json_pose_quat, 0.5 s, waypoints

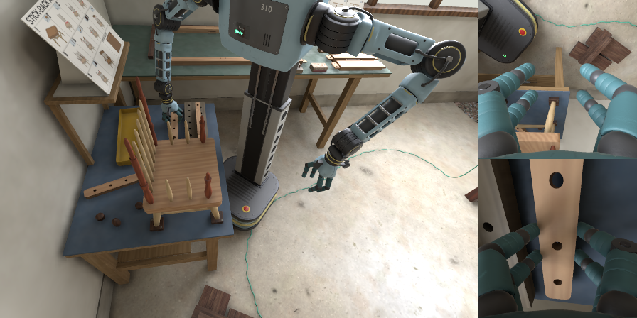R 123 -435 658, -8 9 -99, 68 -72 -12, 36, tips 19 -26 130, 19 26 131, -19 26 131, -19 -26 130. L 197 380 864, 15 -15 -98, 71 71 0, 50, tips 19 33 131, 19 -33 131, -19 -33 131, -19 33 131. Base. Camera 807 381 1595, -56 -30 -77, -56 82 9
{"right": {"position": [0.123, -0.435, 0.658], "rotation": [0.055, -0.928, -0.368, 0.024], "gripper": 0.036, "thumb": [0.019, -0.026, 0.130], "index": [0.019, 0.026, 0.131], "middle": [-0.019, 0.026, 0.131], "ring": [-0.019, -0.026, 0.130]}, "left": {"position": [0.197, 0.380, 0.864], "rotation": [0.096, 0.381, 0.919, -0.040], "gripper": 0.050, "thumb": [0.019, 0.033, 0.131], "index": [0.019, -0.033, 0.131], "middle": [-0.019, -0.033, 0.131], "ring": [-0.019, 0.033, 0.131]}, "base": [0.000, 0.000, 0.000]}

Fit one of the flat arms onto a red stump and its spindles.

{"right": {"position": [0.237, -0.394, 0.815], "rotation": [0.059, -0.982, -0.180, 0.011], "gripper": 0.021, "thumb": [0.019, -0.003, 0.123], "index": [0.019, -0.009, 0.115], "middle": [-0.019, -0.008, 0.115], "ring": [-0.019, 0.008, 0.115]}, "left": {"gripper": 0.049}}
